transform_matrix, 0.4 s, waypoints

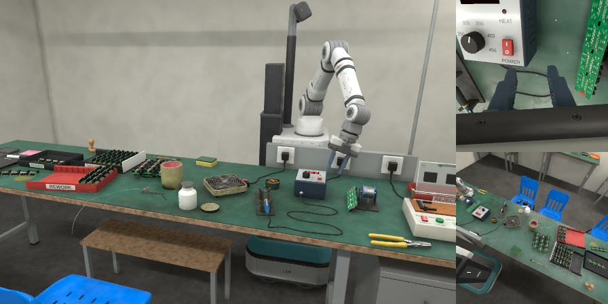R 169 -580 131, -28 -6 -96, 96 1 -28, 36. Base. Camera 65 -1839 569, -24 92 -30, 97 25 0
matrix: -0.026 0.960 -0.279 0.169 0.998 0.009 -0.063 -0.580 -0.058 -0.280 -0.958 0.131; gripper: 0.036
base: 0.000 0.000 0.000

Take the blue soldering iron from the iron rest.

matrix: -0.128 0.987 -0.102 0.034 0.981 0.110 -0.162 -0.645 -0.149 -0.120 -0.982 0.129
